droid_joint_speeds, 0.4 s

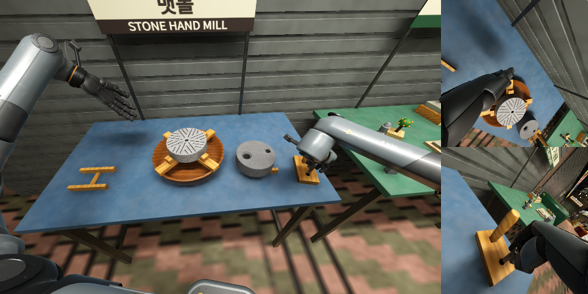R joints 54 68 -57 105 -141 93 -80, 566 -286 878, 6 -8 -99, 60 -79 10, 3, tips 16 40 121, 25 60 124, 6 59 124, -13 57 121. L joints 34 73 -4 81 108 -89 107, 617 393 1098, 26 -95 -20, -23 -26 94, 28, tips 58 -103 74, 33 -143 96, 6 -153 102, -22 -144 97. Torso joints 618. Base. Camera 130 12 1375, 70 10 -71, 14 -99 0

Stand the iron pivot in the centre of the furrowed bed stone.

[0.01, 0.00, 0.00, 0.01, 0.01, 0.01, 0.00, 1.00, 0.000, 0.000, 0.000, 0.000, 0.000, 0.000, 0.000, 0.000, 0.000, 0.000, 0.000, 0.000, 0.00, 0.00, 0.00, 0.00, 0.00, 0.00, 0.00, 0.70, 0.000, 0.000, 0.000, 0.000, 0.000, 0.000, 0.000, 0.000, 0.000, 0.000, 0.000, 0.000, 0.000, 0.000, 0.000, 0.000]
